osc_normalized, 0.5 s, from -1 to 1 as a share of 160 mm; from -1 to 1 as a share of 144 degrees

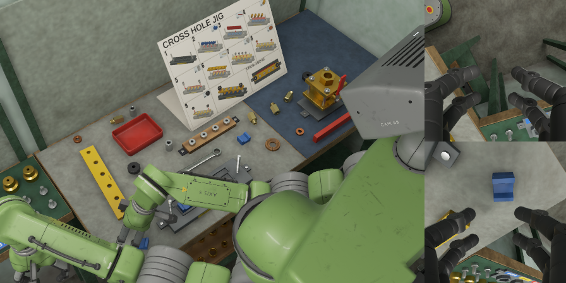R 493 266 59, 25 23 -94, -70 72 -1, 45, tips 18 -30 146, 18 31 146, -18 30 147, -18 -30 147. L 476 488 133, 0 0 -100, 40 92 0, 35, tips 18 26 147, 18 -25 146, -18 -26 146, -18 25 146. Base. Camera -101 474 1210, 48 -38 -79, -62 -79 1

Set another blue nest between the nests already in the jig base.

[-0.032, 0.046, -0.020, -0.002, 0.004, 0.005, 0.29, 0.000, 0.000, 0.000, 0.000, 0.000, 0.000, 0.000, 0.000, 0.000, 0.000, 0.000, 0.000, 0.000, 0.000, 0.000, 0.000, 0.000, 0.000, 0.44, 0.000, 0.000, 0.000, 0.000, 0.000, 0.000, 0.000, 0.000, 0.000, 0.000, 0.000, 0.000, 0.000, 0.000, 0.000]
